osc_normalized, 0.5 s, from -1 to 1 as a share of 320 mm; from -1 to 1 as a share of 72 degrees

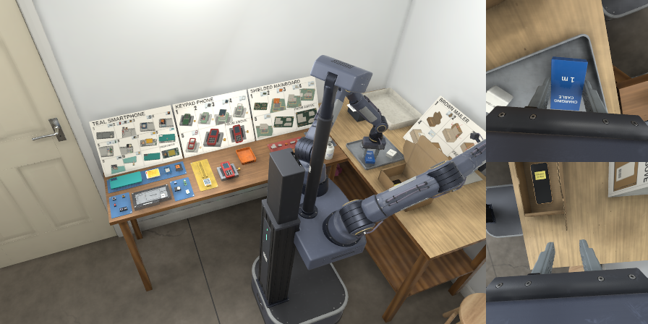R 613 -159 292, 0 22 -98, 100 0 0, 40. L 489 275 37, -1 0 -100, -91 42 0, 48. Base. Camera -626 -873 1423, 23 68 -70, 94 -33 -1

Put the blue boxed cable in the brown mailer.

[0.000, 0.000, 0.000, 0.000, 0.000, 0.000, 0.28, 0.036, -0.218, 0.214, 0.001, -0.003, 0.111, 0.31, 0.000, 0.000, 0.000]
